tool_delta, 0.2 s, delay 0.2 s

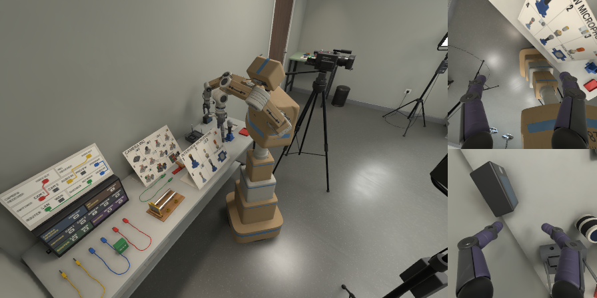R -176 1055 1847, -10 99 7, 51 11 -86, 68, tips 0 -43 146, 0 42 146. L -20 721 1046, 0 100 0, -20 0 98, 126, tips 0 75 146, 0 -74 147. Base. Camera 2033, 0 63 78, 100 0 0

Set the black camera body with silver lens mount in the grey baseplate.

R543443540506499458501t500500500i500500500 L500500500500500500500 B500500500
